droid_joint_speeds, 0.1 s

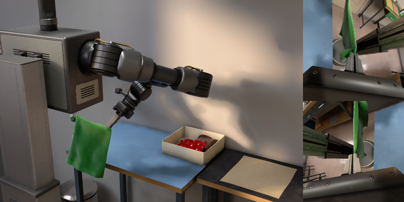R joints 67 36 -89 128 -61 8 79, 267 -83 1013, -47 49 -73, 88 26 -39, 2. L joints 71 46 -96 129 -55 12 71, 267 139 1012, -47 -53 -71, -88 26 39, 3. Torso joints 876. Base. Camera -898 -1089 1640, 79 53 -32, 56 -83 -1

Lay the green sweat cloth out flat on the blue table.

[-0.21, -0.21, -0.16, -0.57, -0.01, -0.29, -0.35, 0.97, -0.21, -0.19, -0.12, -0.47, -0.03, -0.37, -0.29, 0.96, 0.001, 0.000, 0.000, 0.00]
